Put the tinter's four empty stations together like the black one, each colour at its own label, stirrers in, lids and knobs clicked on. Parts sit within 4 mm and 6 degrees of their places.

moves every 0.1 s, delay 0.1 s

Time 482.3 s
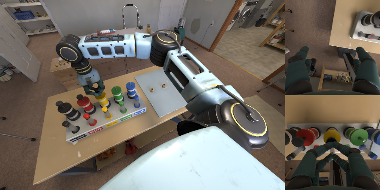C552 R442594328500600502590499543000t518496630i519506631m481505630r481495630e519542331 L369569258500600500581500558112t519566631i519434631m481434631r481566631e397510186 E465552

R503502499499500500500
hold
R502501500t500514492i500477487m500481489r500519489
R505492500499500499500t500505496i500487492m500490494r500510494
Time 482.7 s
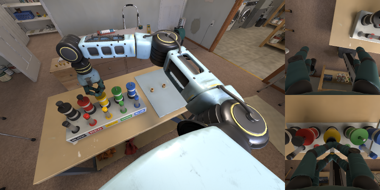C552 R442595328500600501590499543000t518496631i519506631m481505630r481495630e519542331 L370568257500600500581500558112t519566631i519434631m481434631r481566631e397510186 E465552

R511482501t500483501i500512500m500514501r500486501
R527477504t500465502i500534501m500534502r500466502
R545480507t500464501i500538501m500536501r500464501
R560490510t500477499i500527500m500526500r500474500e556498514
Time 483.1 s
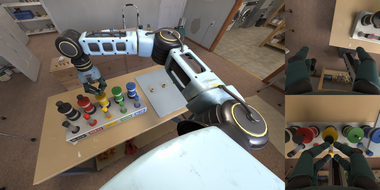C552 R446590328501600501590499543020t518479632i519516631m481517631r481483631e522540332 L370568257500600500581500558112t519566631i519434631m481434631r481566631e398510185 E465552

R568499512t500492499e563502512
R570506512e566504507
R570511512r500499500
R569514511
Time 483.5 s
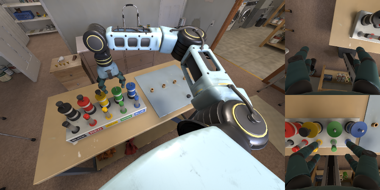C552 R463588331500600501590499543068t518457631i519542631m481541631r481458631e542540336 L370568257500600500581500558112t519566631i519434631m481434631r481566631e397510186 E465552

R569515511i500500499m500499500
R569517511t500501500i500499500
R569518511
R568519511
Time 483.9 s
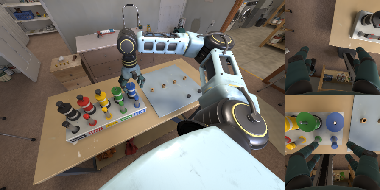C552 R489593336500600501590500543068t518458631i519542631m481542631r481458631e566544334 L370568257500600500581500558112t519566631i519434631m481434631r481566631e397510185 E465552

R568520511
R567520511
R567521511
R567522511
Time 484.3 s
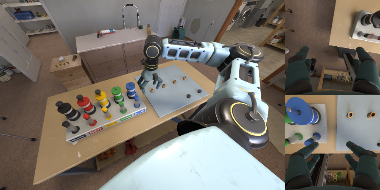C552 R512600340500600500590500543067t518458631i519542631m481542631r481458631e586550323 L369568257500600500581500558112t519566631i519434631m481434631r481566631e397510186 E465552

R567523511
R566523511
R566523511e529508454
R566524510e524508456
